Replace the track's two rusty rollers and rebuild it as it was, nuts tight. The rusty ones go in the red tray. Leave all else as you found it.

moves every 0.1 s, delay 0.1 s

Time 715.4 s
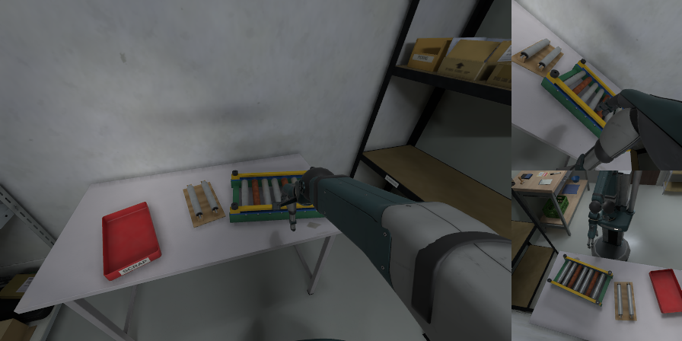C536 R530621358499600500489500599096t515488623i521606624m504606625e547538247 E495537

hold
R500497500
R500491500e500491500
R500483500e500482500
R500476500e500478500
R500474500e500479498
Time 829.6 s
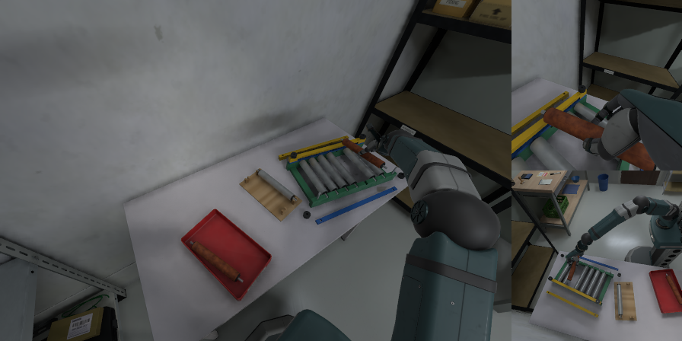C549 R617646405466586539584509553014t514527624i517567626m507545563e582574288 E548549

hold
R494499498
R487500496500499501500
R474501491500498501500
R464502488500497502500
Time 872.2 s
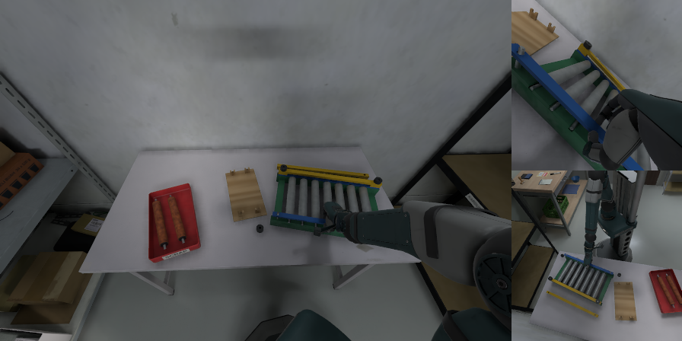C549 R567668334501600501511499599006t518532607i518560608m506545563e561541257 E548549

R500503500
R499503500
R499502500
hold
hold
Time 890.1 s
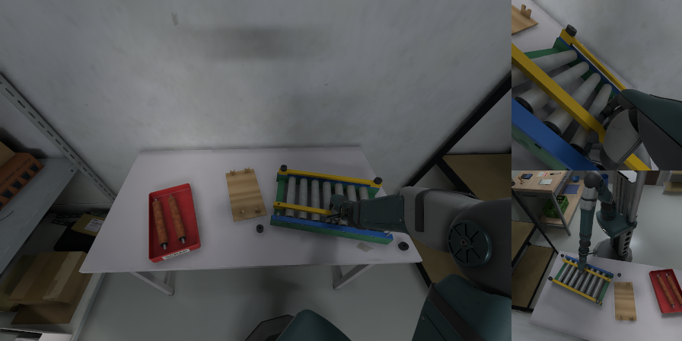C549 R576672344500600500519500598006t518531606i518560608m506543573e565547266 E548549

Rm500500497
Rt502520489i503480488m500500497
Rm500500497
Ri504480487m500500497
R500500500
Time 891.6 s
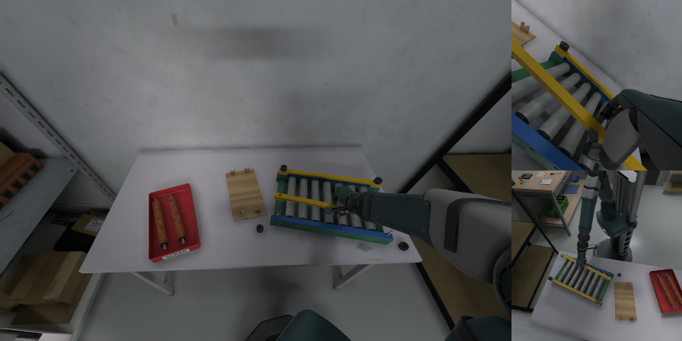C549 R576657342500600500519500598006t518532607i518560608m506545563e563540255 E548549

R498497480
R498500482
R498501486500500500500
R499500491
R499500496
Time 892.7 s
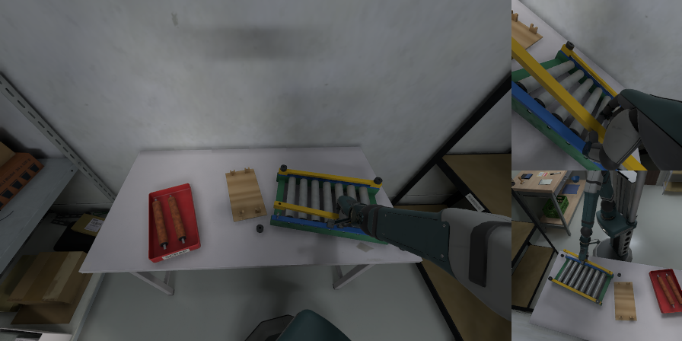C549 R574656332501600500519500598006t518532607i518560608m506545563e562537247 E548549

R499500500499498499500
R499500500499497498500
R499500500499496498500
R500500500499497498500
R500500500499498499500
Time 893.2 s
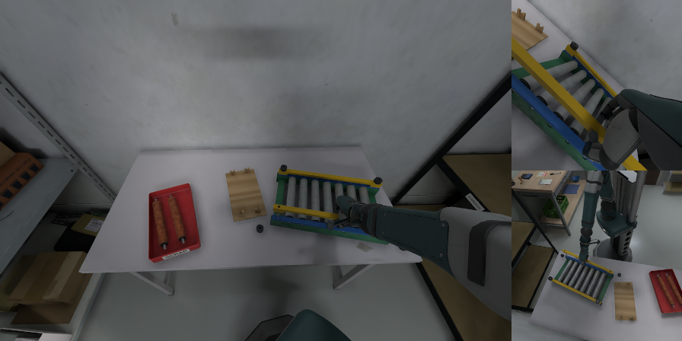C549 R574656332504600499514500599006t518532607i518560608m506545563e561537247 E548549

R500500500499498499500
R499499500
hold
hold
hold
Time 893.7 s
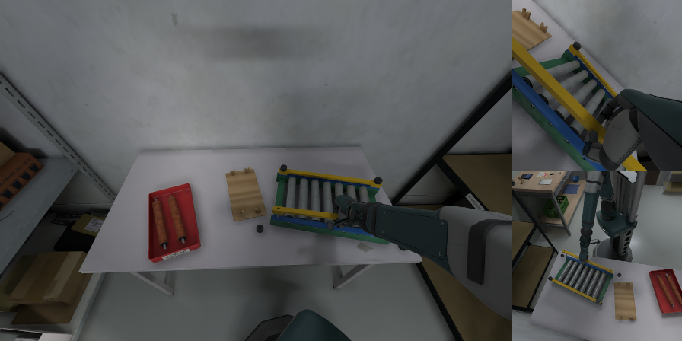C549 R574656332505600498511501599006t518532607i518560608m506545563e561537247 E548549

R500501500t501521487
R500502500
R500504499
R500505499
R500505500
R500504500
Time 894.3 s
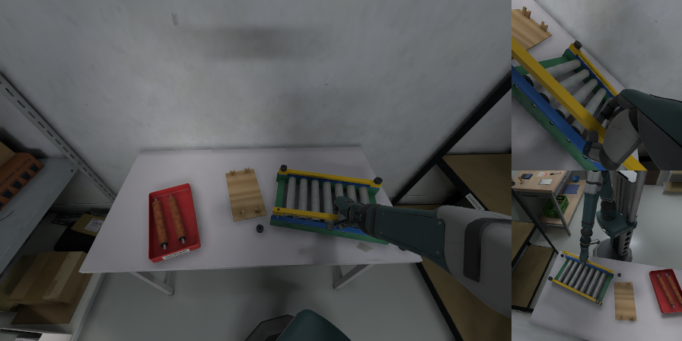C549 R574658332505600498512501599006t518532607i518560608m506545563e562537248 E548549

hold
hold
hold
R500502500
R501504500501500500500
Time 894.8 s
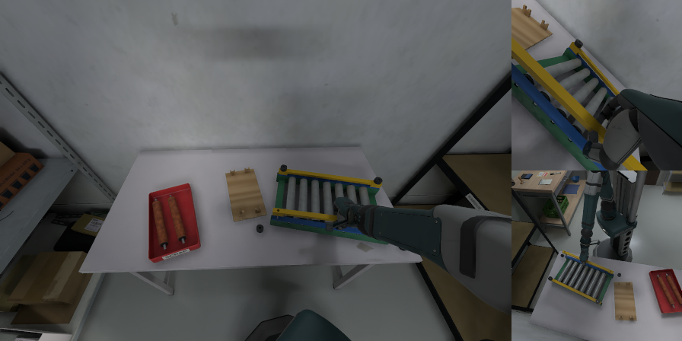C549 R574659332505600498512501599006t518532607i518560608m506545563e562538249 E548549

R501506500
R500507500501500500500
R500507500
R500506500
R500505500
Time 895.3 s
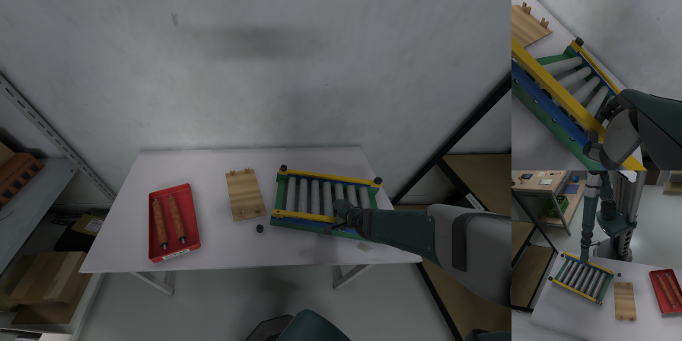C549 R574662332505600499512500599006t518532607i518560608m506545563e562539252 E548549

R500505500
hold
hold
Rt500520488i504479486
hold
hold
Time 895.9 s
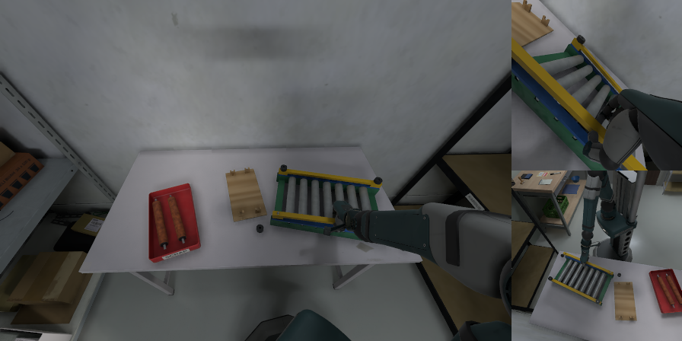C549 R574664333505600499512500599005t518532607i518560608m506545563e563540254 E548549

R499501499
R497503499
R497504500500499500500
R498504500
R500504500500500500500
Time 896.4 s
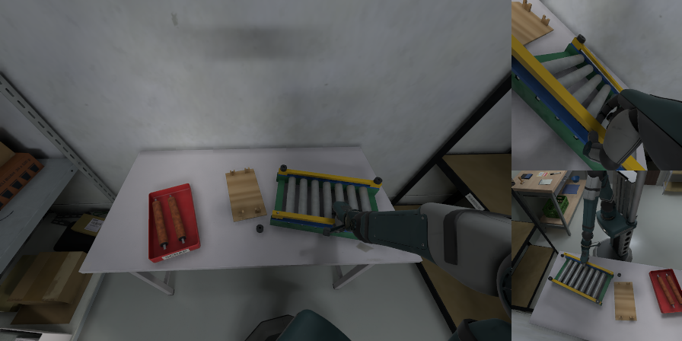C549 R574665332505600500512500599005t518532607i519560608m506545563e563540255 E548549

R502504499
R502504499
R501503499
R499503500
R498504500
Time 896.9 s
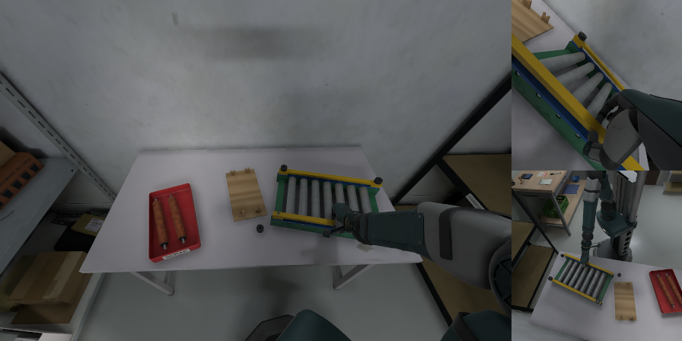C549 R575667332505600499512500599005t518532607i519560608m506545563e563541256 E548549

hold
hold
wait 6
R500500500
R501501500
R500501500
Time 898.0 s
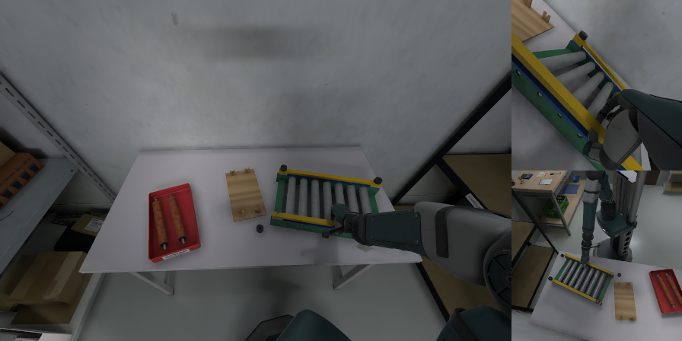C549 R575668332505600500512500599005t518532607i519560608m506545563e563541257 E548549

R498500500500499500500
R496500500
hold
R498501500500499500500
hold
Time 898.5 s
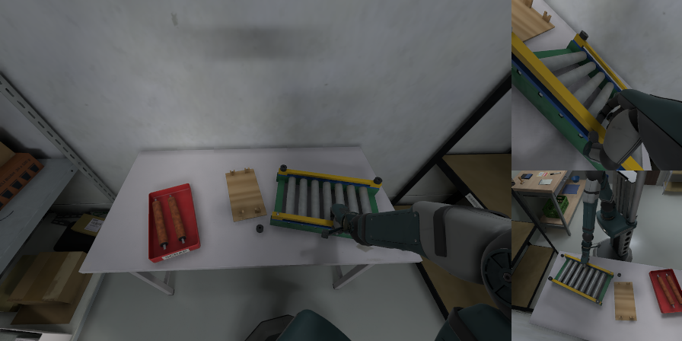C549 R574669332505600500512500599005t518532607i519560609m506545563e563541258 E548549

R500500500
R500500500
hold
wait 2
R499500500500500500500t500511495i501489494
Rt501500500i500499500
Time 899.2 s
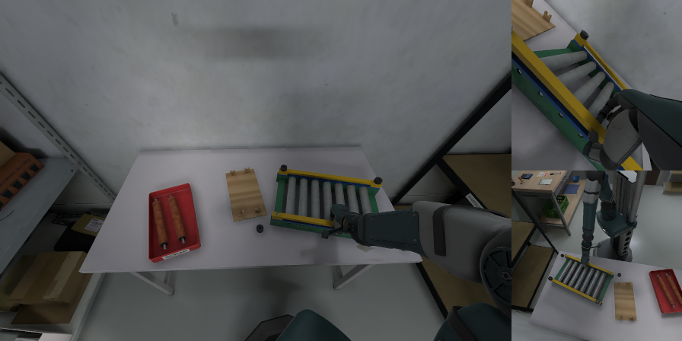C549 R574669332505600500512500599005t518532607i519560609m506545563e563542258 E548549

Rt500498500i500502500
Rt500496500i500504500
Rt499492500i500509499m500499503
Ri499507499m500500506
Rt500498499i499504499m500500506
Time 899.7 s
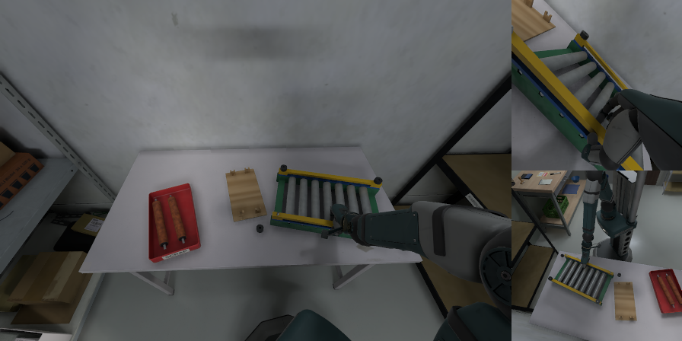C549 R574669332505600500512500599013t518527607i519565608m506544564e563542258 E548549

Ri499500500m500500506
Rt500502499m500499505
Rm500500504
hold
hold
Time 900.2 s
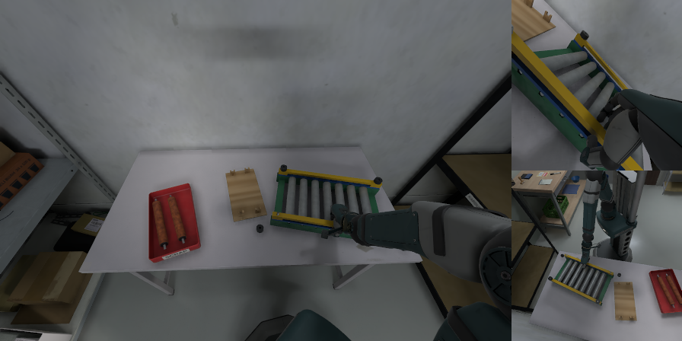C549 R574669332505600500512500599016t517525606i517568608m506544573e563542258 E548549

R500496500
R500492499
R500486499
R500483500
R500484500
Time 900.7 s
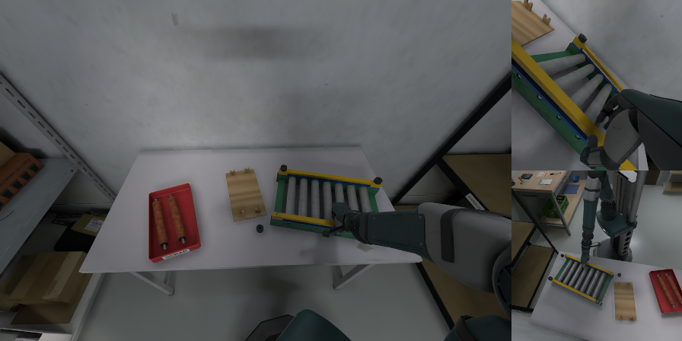C549 R574665332505600500512500599016t517525606i517568608m506544574e563540255 E548549

R500489500
R500495500
hold
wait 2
Rt501498504i499504506
Rt500488514i497515515
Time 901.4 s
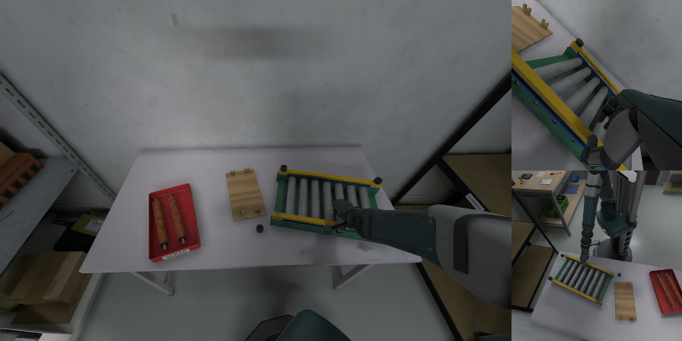C549 R574661332505600500512500599016t517525606i517568608m506544574e562538251 E548549

Rt500475517i497528515
Rt498470512i499530508
Rt499476503i501519501
Rt498488499i501508499
Rt499494499
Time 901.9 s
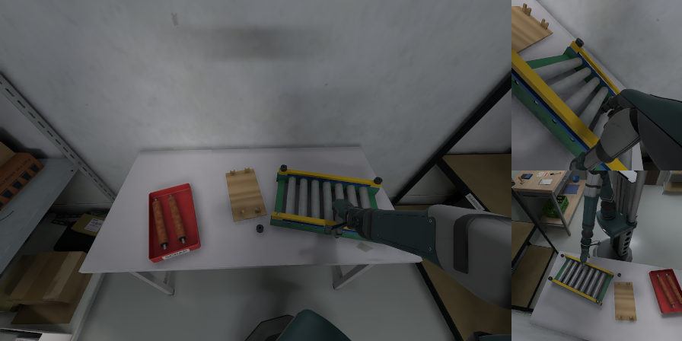C549 R574661332505600500512500599065t516494625i515604624m506544574e562538251 E548549

hold
R500499500t500509501i500495502
R499494500t500513501i500489501
R495490500500499500500t500514501i500489501
R484490500500496500500i500488500
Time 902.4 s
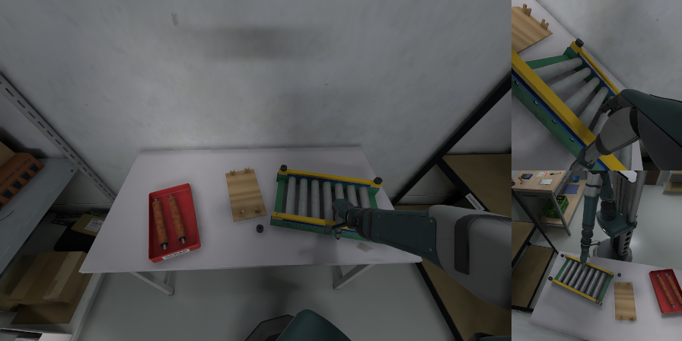C549 R574660332505600500512500599062t515495624i515599625m506544574e562538250 E548549

R471494501500494501500i500488500
R458497502500491501500t500502498i500488500
R450499503500489501500t500508499i500488500
R445500503500488502500t500511500i500495500
R443501503500488502500t499506500i500499500
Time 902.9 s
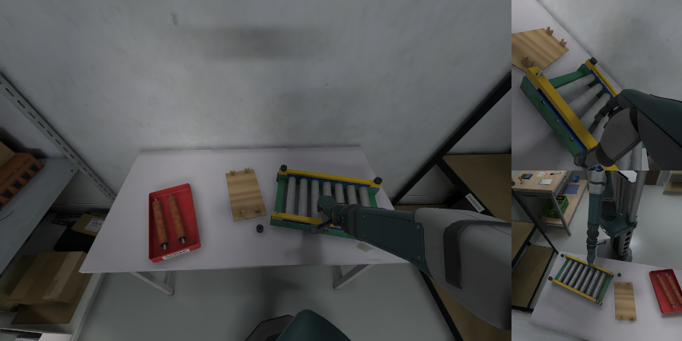C549 R558657333504600500499500600040t516507624i515580625m506544574e557537248 E548549

R443500503500488502500t500508500i501490499m500500499
R443500503500489502500t500502500i500498500m500500501
R442500502500489502500t500503500
R442503502500489502500
R446511502499490501500
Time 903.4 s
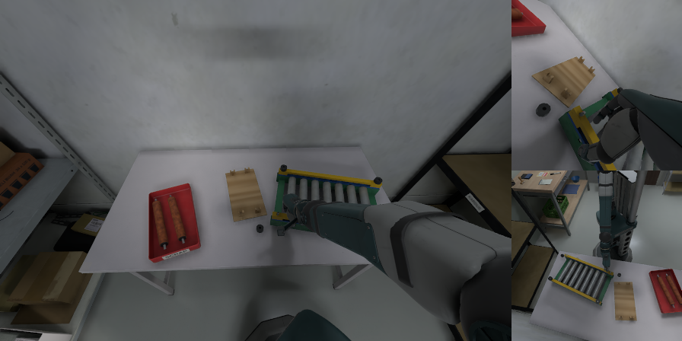C549 R529657335502600501478500598028t515516624i515575625m506544574e550538250 E548549

R452520502500491501500
R465531501500494501500
R478537500500497501500
R489531500
R496520499
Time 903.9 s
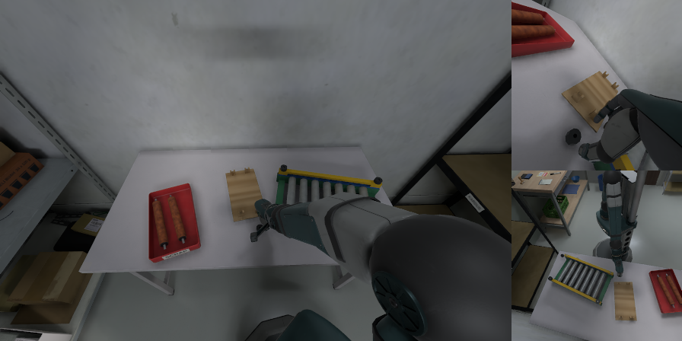C549 R509669335501600500465501594028t515517624i515576625m506544575e540545262 E548549

R499509499
hold
hold
hold
R500503499
R500507499
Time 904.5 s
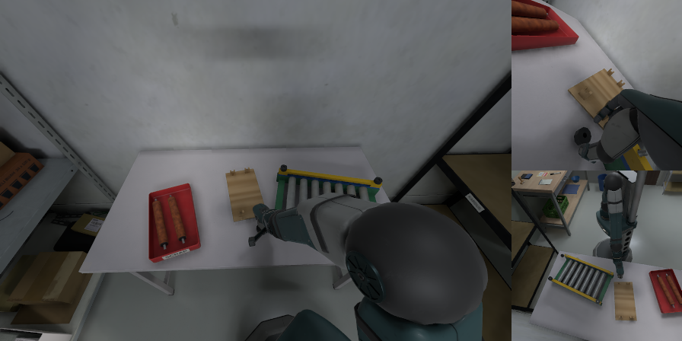C549 R508675335500600500465500594028t515517624i515576625m506544575e539548266 E548549

R500511500500500500500
R500512500
R500511500
R500509499
hold
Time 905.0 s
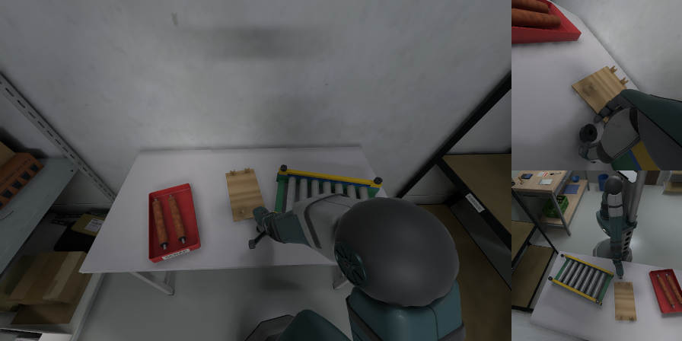C549 R508680335500600500465500594028t515517624i515576625m506544575e537551269 E548549

hold
R500500500
Rt500505500i500495500
hold
Ri500495500
Rt500504500i500495500
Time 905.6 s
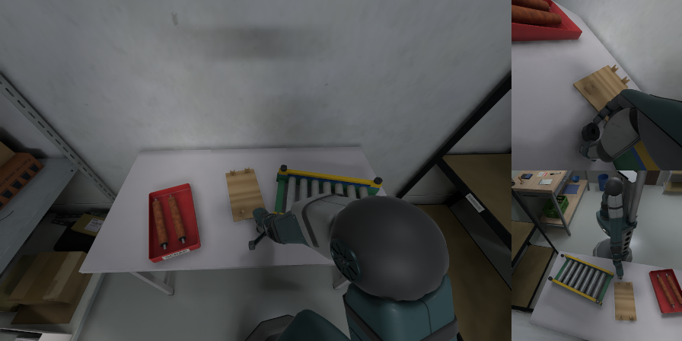C549 R508681335500600500465500594022t515521624i515572625m506544575e537551270 E548549

Rt500504500i500495500
Rt500504500i500495500
Rt500505500i500495500
Rt500501500i500499500
Rt500507498i501492498m500500498
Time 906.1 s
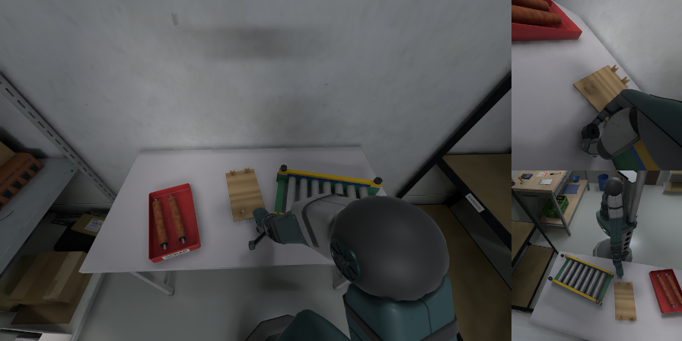C549 R508681335500600500465500594015t515525625i515566626m507544575e537551270 E548549

Rt501514496i502485495m500500497
Rt501520494i503481493m500500497
Rm500500497
Ri503481494m500500497
Rm500500497
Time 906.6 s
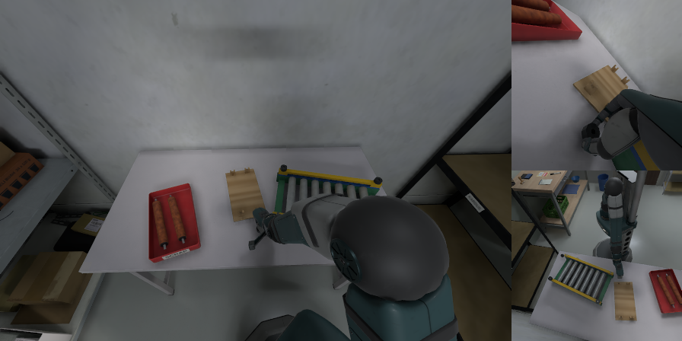C549 R508681335500600500465500594012t515527624i516564625m507544571e537551270 E548549

Rm500500497
hold
Rm500500497
R500496500
R500491500m500500497
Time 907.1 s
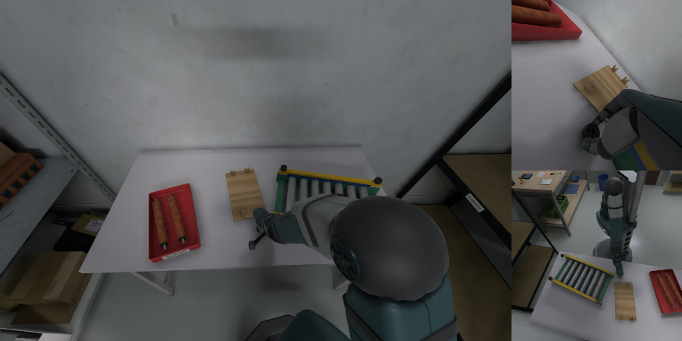C549 R508681335500600500465500594012t515527624i516564625m507544566e537551270 E548549

R500480499
R500467500m500501498
R504459501
R509457503500502500500
R516464505500504500500
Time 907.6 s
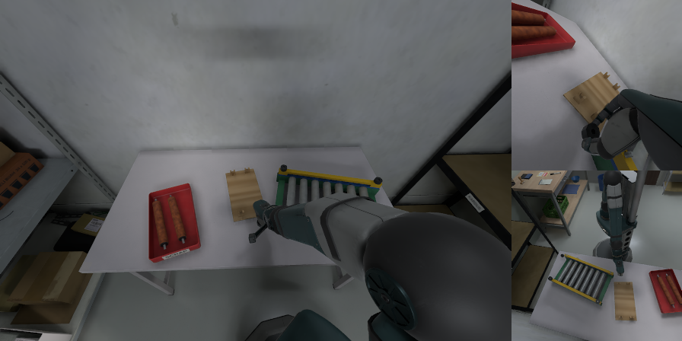C549 R509666336500600500465500594013t515527624i516564625m507545563e540545261 E548549

R522475508500505500500
R525484509500506500500
R526489509500506500500
R523493508500505500500
R519495507500504500500
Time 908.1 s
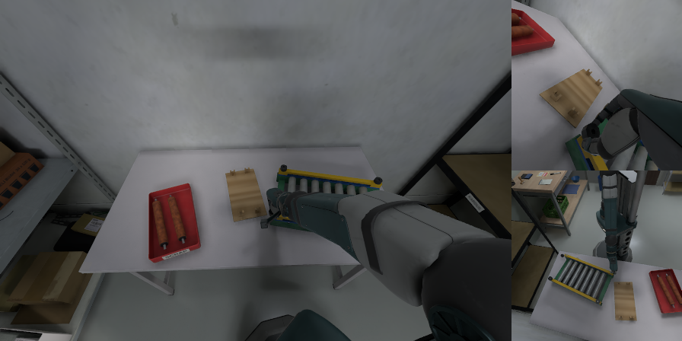C549 R520656339500600500475500597013t515527624i516564625m507545563e547540253 E548549

R513496505500503500500
hold
hold
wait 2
R501500500
hold
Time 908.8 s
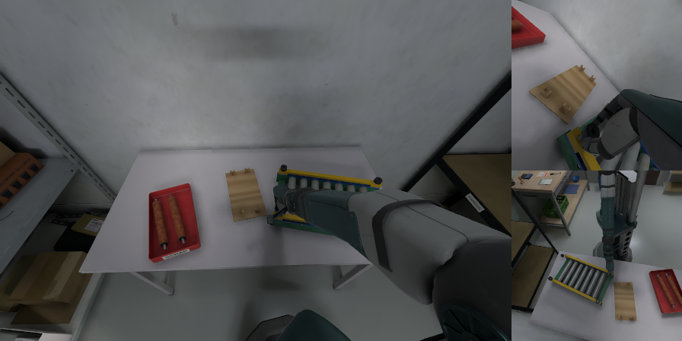C549 R525654341500600500478500598013t515527624i516564625m507545563e548539253 E548549

R501500500
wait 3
R500502500
R500505500
R500508500
R500509500
